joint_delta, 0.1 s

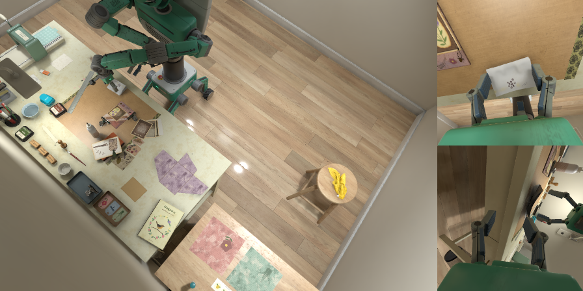R joints 113 -12 62 133 -129 -102 59, 362 0 762, 87 -1 -50, 50 0 87, 54. L joints 122 -2 50 76 -42 -67 -124, 531 6 801, -4 0 -100, 3 -100 0, 75. Torso joints 111. Base. Camera 956 1031 2294, -35 -18 -92, -63 77 9

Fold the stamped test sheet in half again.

L499503483526491539535500 B500500500
